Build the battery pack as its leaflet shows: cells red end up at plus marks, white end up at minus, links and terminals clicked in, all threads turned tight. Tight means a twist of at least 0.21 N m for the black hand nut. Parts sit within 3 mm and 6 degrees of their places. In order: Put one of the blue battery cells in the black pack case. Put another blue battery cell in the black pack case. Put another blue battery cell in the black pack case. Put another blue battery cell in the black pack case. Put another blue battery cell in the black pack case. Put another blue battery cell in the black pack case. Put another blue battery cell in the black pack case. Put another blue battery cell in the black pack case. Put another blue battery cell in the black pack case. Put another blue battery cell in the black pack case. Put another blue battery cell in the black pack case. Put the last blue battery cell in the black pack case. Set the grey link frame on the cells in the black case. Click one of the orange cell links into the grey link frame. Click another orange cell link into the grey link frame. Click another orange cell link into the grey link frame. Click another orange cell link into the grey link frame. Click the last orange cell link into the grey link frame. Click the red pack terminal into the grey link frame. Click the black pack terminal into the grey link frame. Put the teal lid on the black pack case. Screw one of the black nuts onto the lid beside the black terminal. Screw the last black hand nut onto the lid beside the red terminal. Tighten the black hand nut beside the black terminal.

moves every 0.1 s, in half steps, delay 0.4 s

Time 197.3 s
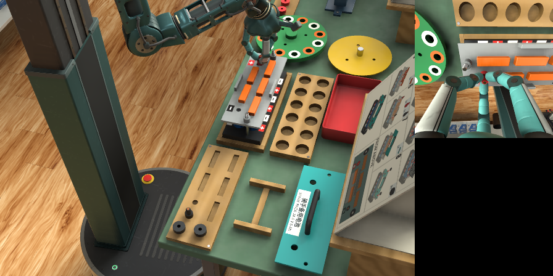C547 R518749555496600498424495435007t500490651i511506651m489506651e444703528

Ri478492487m522492486
R500508500i479492487m522492486
Ri479492487m522492486
R498508501i479492487m522492486
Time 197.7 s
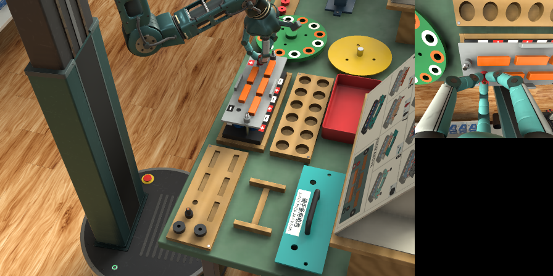C547 R518749555496600498424495435007t500490651i511506651m489506651e444703528

R498504506i479492487m522492486
Ri479492487m522492486
R500504506i478492487m522492486
R501502504i479492487m522492486
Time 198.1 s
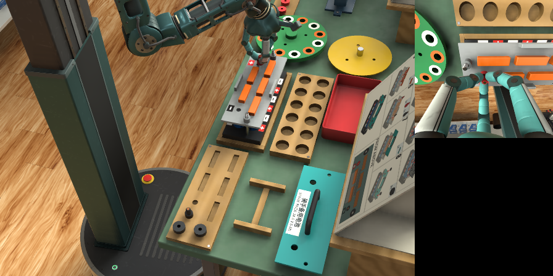C547 R518749555496600498424495435007t500490651i511506651m489506651e444703528

R501502502i479492487m522492486
R502500499i478492486m522492486
R503500497i478492486m522492486
R503502497i478492487m522492486
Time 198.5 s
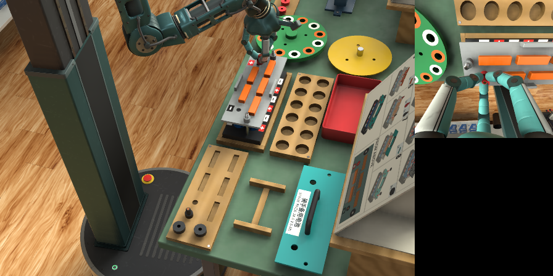C547 R518749556496600498424495435007t500490651i511506651m489506651e444703528

R501504498i478492487m522492486
R500506500i478492487m522492486
R500508500i478492487m522492486
R498508499i478492487m522492486
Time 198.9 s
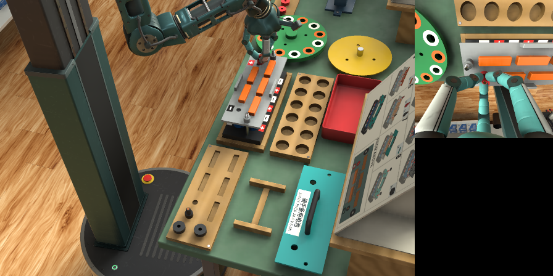C547 R518749556495600498424495435007t500490651i511506651m489506651e445703528

R498504499i479492487m522492486
Ri478492487m522492486
Ri478492486m522492486
R498502499i478492486m522492486
